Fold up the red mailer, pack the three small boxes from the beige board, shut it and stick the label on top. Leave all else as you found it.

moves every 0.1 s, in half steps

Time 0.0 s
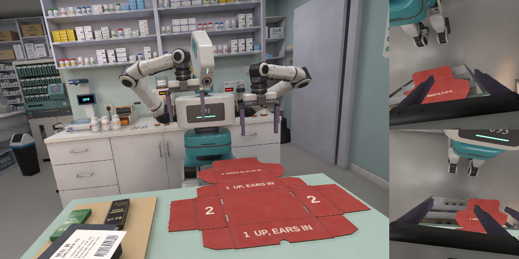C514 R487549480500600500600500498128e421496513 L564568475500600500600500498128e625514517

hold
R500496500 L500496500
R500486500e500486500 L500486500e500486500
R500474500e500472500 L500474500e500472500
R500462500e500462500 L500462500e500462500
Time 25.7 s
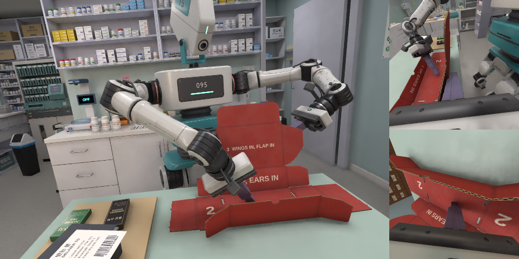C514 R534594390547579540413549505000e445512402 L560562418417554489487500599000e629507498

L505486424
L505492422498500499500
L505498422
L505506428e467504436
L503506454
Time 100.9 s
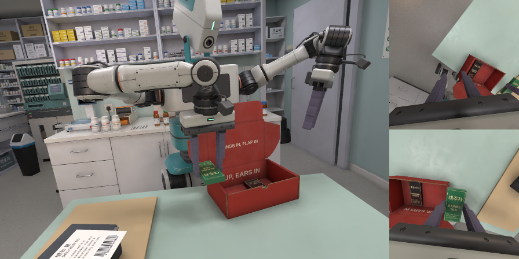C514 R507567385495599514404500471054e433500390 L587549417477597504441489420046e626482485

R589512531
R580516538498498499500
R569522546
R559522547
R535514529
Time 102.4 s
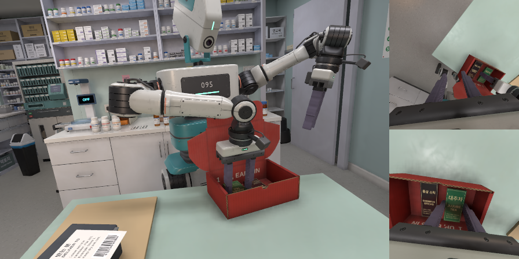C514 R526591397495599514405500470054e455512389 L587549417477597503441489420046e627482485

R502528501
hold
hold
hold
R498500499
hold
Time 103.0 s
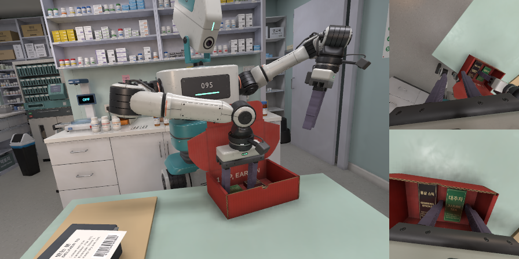C514 R526595397496599513405500469070e455513389 L587549417477597503441489420046e626482485

hold
hold
R502454496
R502410492500500500497
R496396487500498500500
R485408481502492501500
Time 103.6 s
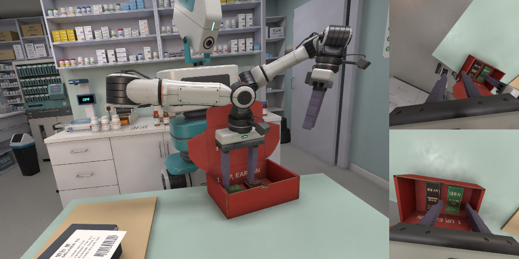C514 R526582396496599513405500469070e454505389 L587549417477597503441489420046e626482485

R469436473503472504500
R454466466501450507500
R444484461499440506500
R438488458499440506500
R437490457499440506500
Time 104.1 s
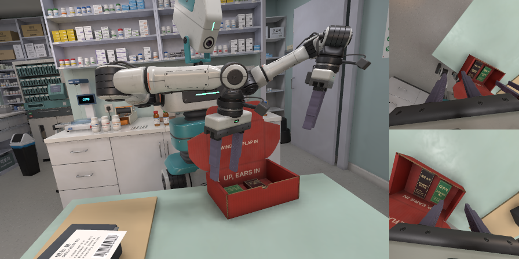C514 R513569386487599509427497432067e447501389 L587549417477597503441489420046e626482485

R437492457498438508500
R437492457498438508500
R437490457501438507500
R437490457501440507500
R437490457499440506500
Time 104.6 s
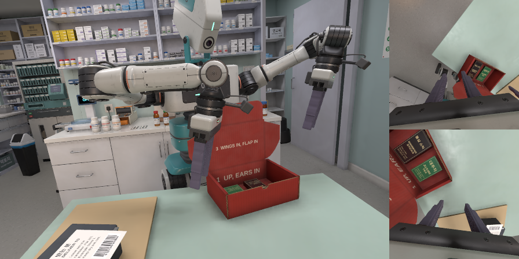C514 R496567374479598499477494403067e436500390 L587549417477597503441489420046e626482485

R437490457499438506500
R437490457499438506500e447492512
R438492458501438507500e445490515
R438494458501440507500
R436496459499440506500
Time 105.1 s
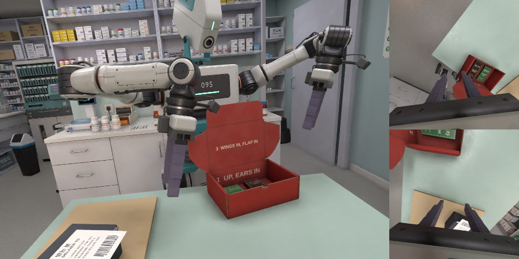C514 R478565362478597485534493406067e421499394 L587549417477597503441489420046e627482485

R433496460499440506500
R423498457497444505500
R416500453496448503500
R410504452497452501500
R407506453497454501500
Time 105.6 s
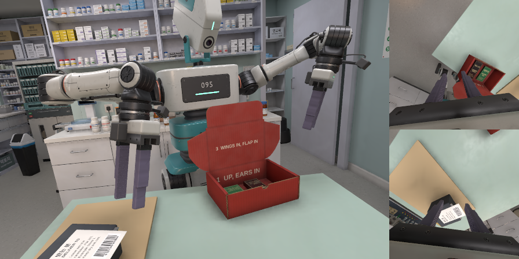C514 R457564350487595473576493435067e400503404 L587549417477597503441489420046e627482485

R407510453496454503500
R409510454495454502500
R409510454495454502500
R408510456496454500500
R409510454496454500500
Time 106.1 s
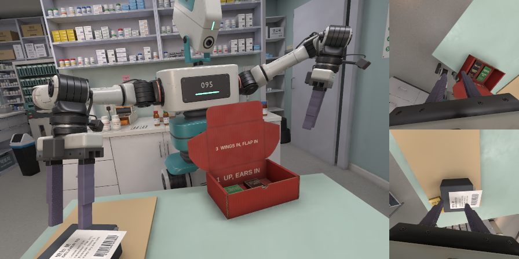C514 R432567338500594467596491474067e384509418 L587549417477597503441489420046e627482485

R409510454496454503500
R408512456496454503500
R416510458495458502500
R446506473496474500500
R482500491497490501500
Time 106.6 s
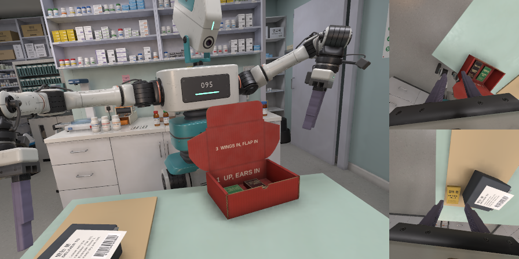C514 R410570327513593466599490510067e381512422 L586549417477597503441489420046e627482485

hold
hold
hold
hold
R498532504502498501500e501498503
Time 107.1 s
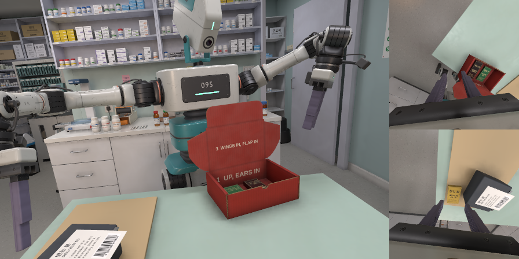C514 R410570327512593465599491511067e381512422 L587549417477597503441489420046e627482485

R497562505502496501500
R500570504
R503564504
R504552502
R502540501
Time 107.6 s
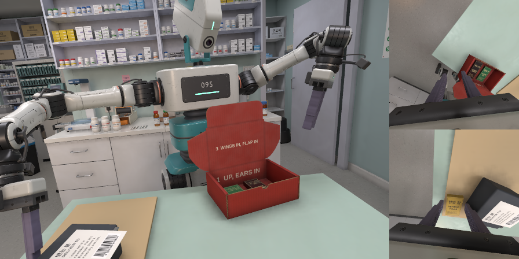C514 R410587328512593466599491513067e381514422 L587549417477597503441489420046e627482485

R500534500
R500528500498500499496
R502516501
R502506501500500500500
R502500501
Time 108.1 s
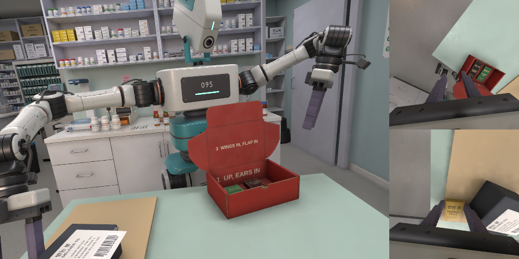C514 R410592328513593466599491513063e381515422 L587549417477597503441489420046e627482485

R503500499500500500496
R503498499
R502500501500500500496
hold
R500500500500500500496
hold
R500500500500500500496
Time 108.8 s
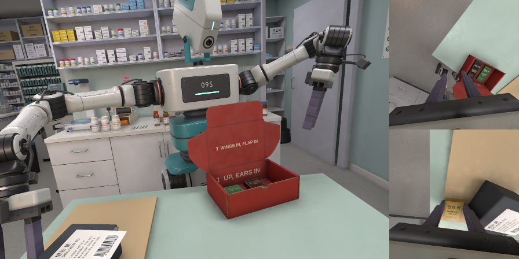C514 R410592328513593465599491513056e381515422 L587549417477597503441489420046e627482485

R500494500
R500470500
R500442500
R500428500
R500426500
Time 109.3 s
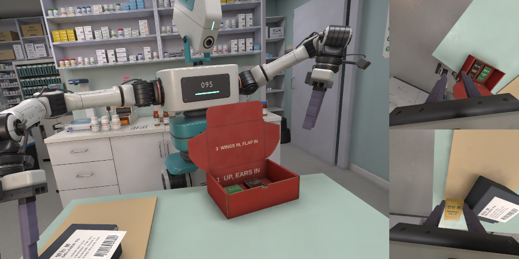C514 R410579328513593465599491513055e381513423 L587549417477597503441489420046e627482485

R501428498
R506434501500504500500
R532458512500526500500
R563482522500550500500e509484491
R576492527500560500500e515484479
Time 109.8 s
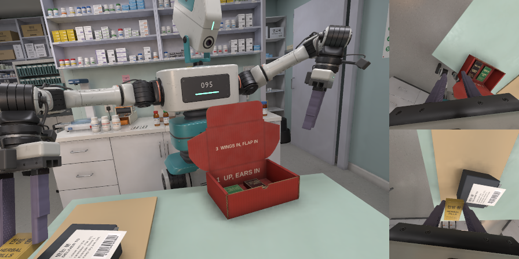C514 R419568331503593463599492488055e381510422 L587549417477597504441489420046e626482485

R578494528500562500500
R577498530501562498500
R578496528501562498500
R578494528501562498500
R578496528500562500500
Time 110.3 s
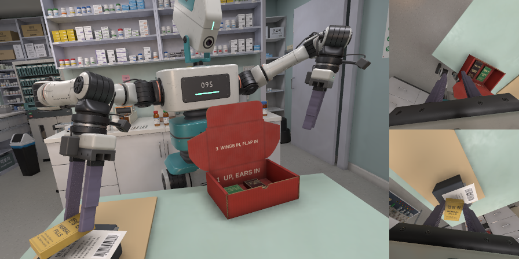C514 R439566338485593467579492440055e392506410 L587549417477597504441489420046e626482485

R578496528500562500500
R578494528499562497500e581478446
R577494530499562497500
R575494529500562500500
R574498531500562500500
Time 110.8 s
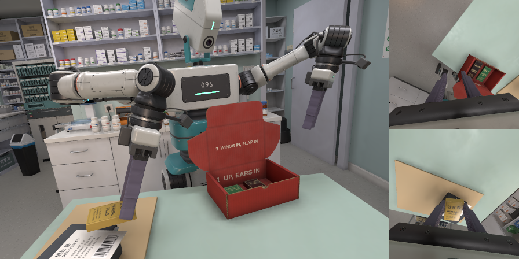C514 R462565347467593483527492404055e415502395 L587549417477597503441489420046e626482485

R576498531498560499500e589478473
R580498536498560499500e591464483
R584496538498558499500e593468489
R590498543499556497500e593476493
R595500548499556497500e590484498
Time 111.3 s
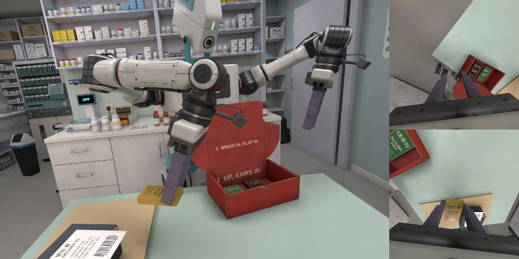C514 R485564358463593502472492404055e441495391 L587549417477597504441489420046e626482485

R597500553500554500500e590492503
R596502555500554500500e588492508
R596502555498554499500
R597502553498554499500
R597502556500554500500
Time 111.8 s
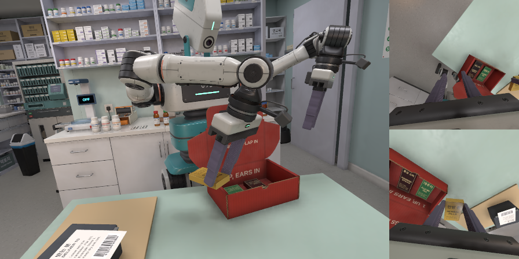C514 R509565371468593518432491427055e464495393 L587549417477597504441489420046e626482485

R597502556501556498500
R597504556499556497500
R596506555498552499500
R588510556500538500500
R578516555500522500500
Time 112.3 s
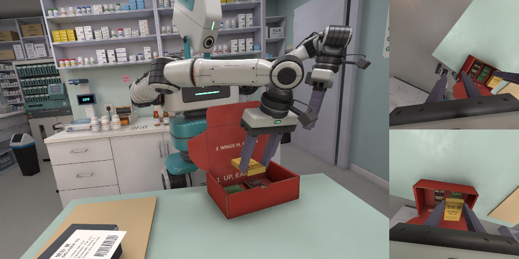C514 R535566387480593531406491466055e481499398 L587549417477597504441489420046e626482485

R570522553
R563522549
R538514532
hold
hold
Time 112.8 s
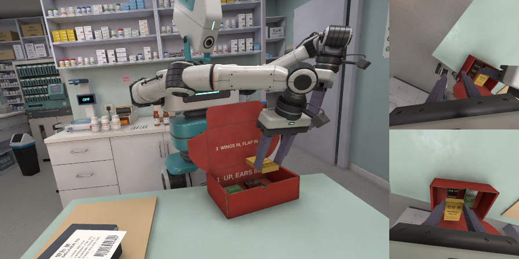C514 R547570397481593531405491469055e491503404 L587549417477597504441489420046e627482485

R499500497501502498500
R500500500
hold
hold
R498528504500498500500
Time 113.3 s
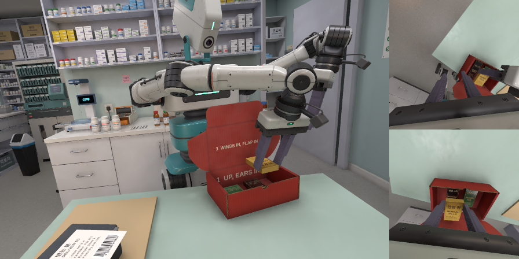C514 R547570397482593532405492470055e490503403 L587549417477597503441489420046e627482485

R496558507
R496572504502498501500
R497566501
R500554500
R502540501498500499516
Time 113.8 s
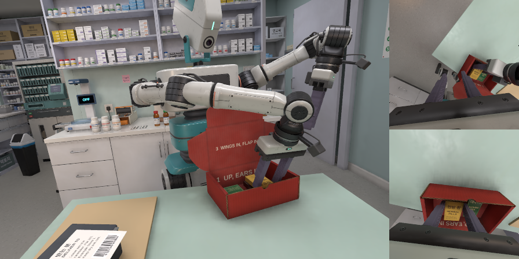C514 R547587398481593532405491469055e490511402 L587549417477597503441489420046e626482485

R502522501
R500506500
hold
hold
hold
R503452495 L494496499500486496500
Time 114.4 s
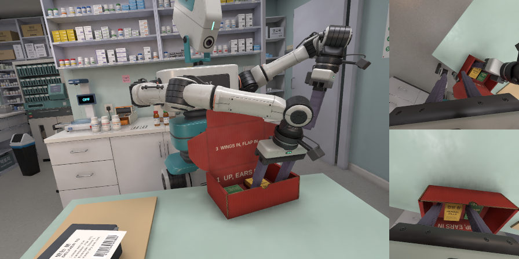C514 R547589398481593532405492469071e490513402 L587549417478597503442489419046e626482485

R500406491500496500496 L487490500499472493500
R487396491497480496500 L484486501500468491500
R472410493496462494500 L484488501502468492500
R459422493495442488500e454430486 L485490499502468492500
R448432496494426486496 L485490499501468489500
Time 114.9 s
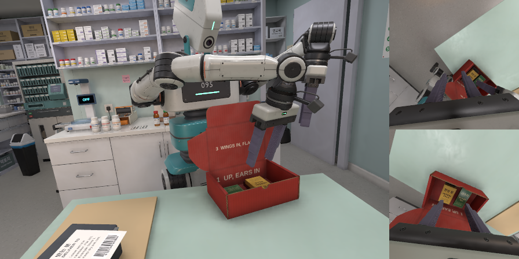C514 R542565395479595523417495444067e484497401 L583546417485599499465493406046e624477486

R440436499494420486500 L486488502501468489500
R441438497494420486496 L485488504500468491500
R440440499494420486500 L481490506500472491500
R438442503494422486496 L479488512502474492500
R429448507496426485500 L475486519503478495500e480470504
